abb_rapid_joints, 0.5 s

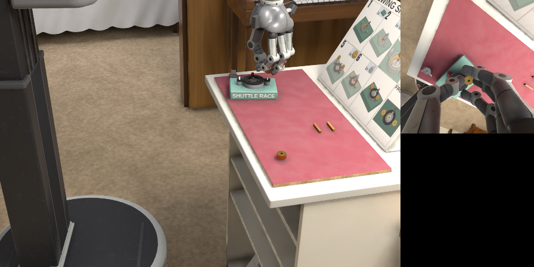R joints -51 91 -77 102 -58 -93 -155, 602 -5 95, 0 0 -100, 64 -77 0, 16, tips 0 -17 175, 30 -4 167, 0 22 178, -30 -4 167. Torso joints 910. Base. Camera 386 -1414 717, 2 86 -51, 100 -2 -1
MoveAbsJ [-50.5,91.2,-77.1,102.3,-58.2,-92.7,-154.5], vmax, fine, tool0;
g_MoveTo 16.4;
Set_thumb [0.0,-17.5,175.2];
Set_index [30.3,-3.6,167.3];
Set_middle [0.0,22.2,178.4];
Set_ring [-30.3,-3.9,167.3];
Set_torso [910.4];
Set_base [0.0,0.0,0.0];

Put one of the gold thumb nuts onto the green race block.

MoveAbsJ [-50.4,91.9,-76.3,102.0,-57.7,-92.0,-154.9], vmax, fine, tool0;
g_MoveTo 1.7;
Set_thumb [0.0,-10.4,172.9];
Set_middle [0.0,11.7,175.1];
Set_ring [-30.3,-3.5,167.6];
Set_base [0.2,0.0,0.0];
